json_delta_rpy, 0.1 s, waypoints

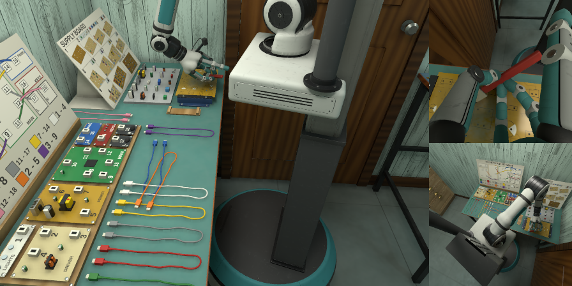R 357 -222 859, -69 -36 -62, 26 68 -68, 9, tips 0 -12 146, 100 -32 140, 7 11 145, -5 11 145, -63 -18 147. Base. Camera -31 914 1461, 24 -74 -62, -95 -32 1

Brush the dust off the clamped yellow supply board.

{"arm": {"position": {"x": -2.8, "y": 8.5, "z": -0.7}, "rotation": {"roll": 0.6, "pitch": 0.6, "yaw": -0.4}, "grip": 0.10, "thumb": {"thumb_x": 0.0, "thumb_y": 30.4, "thumb_z": -24.5}, "index": {"index_x": 0.3, "index_y": -0.2, "index_z": -0.4}, "middle": {"middle_x": -12.6, "middle_y": -23.4, "middle_z": -18.5}, "ring": {"ring_x": 13.3, "ring_y": -23.5, "ring_z": -19.3}, "little": {"little_x": 1.2, "little_y": 5.3, "little_z": 0.1}}, "base": {"forward": -0.4, "left": 0.2, "turn_left": 0.0}}
